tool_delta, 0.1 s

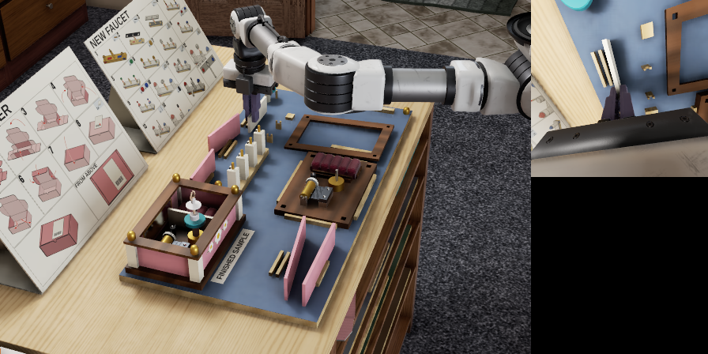R -53 1005 1677, 0 100 1, 93 0 -37, 4. Base. Camera 1060, -1 57 82, 100 2 0

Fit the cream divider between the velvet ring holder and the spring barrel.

R496505474500500505496
